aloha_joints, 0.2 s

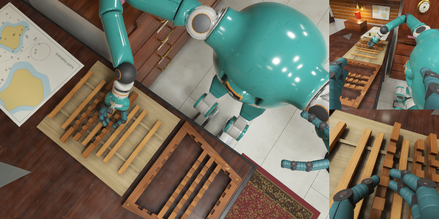R joints 80 99 -63 131 -128 51 -39, 530 -303 829, 62 8 -78, 32 -93 16, 14, tips 0 -15 146, 12 18 147, -12 13 148. L joints 48 66 55 137 -42 87 -84, 268 204 1128, 19 -91 -38, -98 -21 3, 126, tips 0 75 145, 12 -74 147, -12 -74 147. Torso joints 361. Base. Camera 601 21 1836, -23 -19 -95, -64 77 0
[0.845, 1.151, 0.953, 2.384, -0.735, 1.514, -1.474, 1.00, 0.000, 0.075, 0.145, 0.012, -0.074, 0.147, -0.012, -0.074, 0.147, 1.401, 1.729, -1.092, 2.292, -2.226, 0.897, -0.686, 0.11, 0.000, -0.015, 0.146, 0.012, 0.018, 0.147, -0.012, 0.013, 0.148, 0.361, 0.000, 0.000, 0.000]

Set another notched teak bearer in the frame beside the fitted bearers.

[0.844, 1.150, 0.953, 2.384, -0.735, 1.515, -1.475, 1.00, 0.000, 0.075, 0.145, 0.012, -0.074, 0.147, -0.012, -0.074, 0.147, 1.473, 1.711, -1.086, 2.313, -2.172, 0.966, -0.687, 0.00, 0.000, -0.011, 0.145, 0.012, 0.018, 0.147, -0.012, 0.006, 0.145, 0.361, 0.000, 0.000, 0.000]
